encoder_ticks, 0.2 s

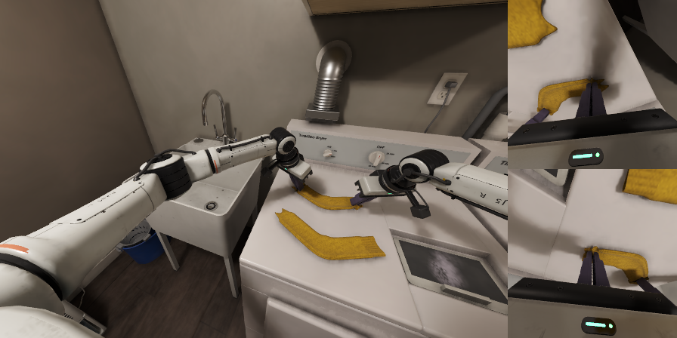R joints 92 26 -100 67 -94 55 -162, 685 -122 938, 43 21 -88, -44 90 -1, 4. L joints 79 18 -76 62 70 -66 13, 689 75 938, 42 -24 -88, 50 87 0, 2. Torso joints 373. Base. Camera 150 35 1362, 76 33 -56, 40 -92 0
3093,2339,911,2814,979,2672,210,4,2948,2258,1187,2753,2841,1293,2194,2,373,0,0,2048

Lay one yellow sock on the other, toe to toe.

3114,2341,920,2821,990,2697,209,6,2967,2259,1198,2759,2849,1266,2196,0,373,0,0,2048
